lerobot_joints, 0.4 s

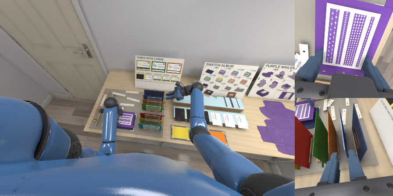R joints 0 27 69 49 -95 89, 590 -47 151, -2 76 -65, 100 7 5, 22. L joints 14 -8 113 0 -105 -100, 376 290 72, 0 0 -100, -100 -7 0, 87. Torso joints 748. Base. Head 11 57. Camera 99 14 860, 53 11 -84, 20 -98 0
{"right_j1.pos": 0.0, "right_j2.pos": 26.6, "right_j3.pos": 68.8, "right_j4.pos": 49.5, "right_j5.pos": -94.9, "right_j6.pos": 89.2, "right_grip.pos": 24, "left_j1.pos": 14.4, "left_j2.pos": -7.6, "left_j3.pos": 112.9, "left_j4.pos": 0.3, "left_j5.pos": -105.3, "left_j6.pos": -100.1, "left_grip.pos": 92, "t1.pos": 747.6, "forward.pos": 0.0, "left.pos": 0.0, "turn_left.pos": 0.0, "pan.pos": 11.4, "tilt.pos": 57.2}

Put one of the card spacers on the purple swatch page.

{"right_j1.pos": -1.2, "right_j2.pos": 26.5, "right_j3.pos": 68.1, "right_j4.pos": 48.9, "right_j5.pos": -93.1, "right_j6.pos": 89.6, "right_grip.pos": 24, "left_j1.pos": 14.2, "left_j2.pos": -7.6, "left_j3.pos": 112.8, "left_j4.pos": 0.0, "left_j5.pos": -105.1, "left_j6.pos": -100.0, "left_grip.pos": 74, "t1.pos": 747.6, "forward.pos": 0.0, "left.pos": -0.1, "turn_left.pos": 0.0, "pan.pos": 11.3, "tilt.pos": 57.3}
